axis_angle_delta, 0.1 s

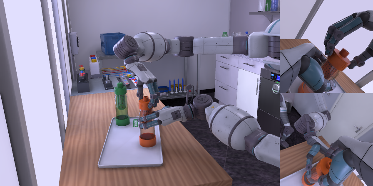R 698 -354 207, 2 0 -100, -16 99 0, 64, tips 22 16 153, 30 100 155, 6 100 155. L 704 -356 125, 47 -82 -34, -87 -49 -3, 54, tips 27 -20 153, 30 -93 155, 5 -95 155. Camera 1197 619 576, -41 -86 -29, -89 45 -5

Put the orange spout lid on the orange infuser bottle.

right position: -0.1 -0.1 0.1; rotation: -0.71 0.70 0.02 0.7; gripper: 6.3; thumb: 0.0 0.0 0.0; index: 0.0 0.0 0.0; middle: 0.0 0.0 0.0
left position: -0.1 0.0 -0.1; rotation: 0.01 0.99 -0.15 0.2; gripper: 3.9; thumb: 0.1 -3.6 -0.9; index: 0.0 2.4 -0.5; middle: 0.0 1.2 -0.3
